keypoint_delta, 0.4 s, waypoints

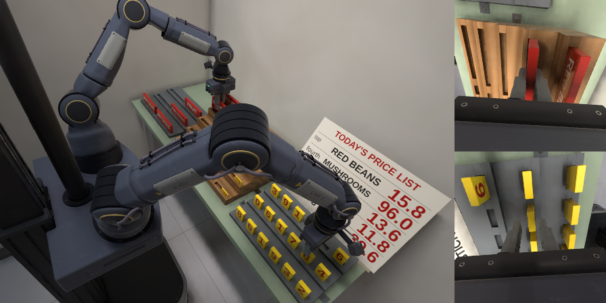R 291 677 360, 0 100 0, -83 0 -56, 27. L 13 590 930, 0 100 0, 83 0 56, 11. Base. Camera 737, 5 67 74, 100 -8 0

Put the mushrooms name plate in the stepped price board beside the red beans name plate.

R500537496499501501499500501 L500523497491501494510501507 B500500500
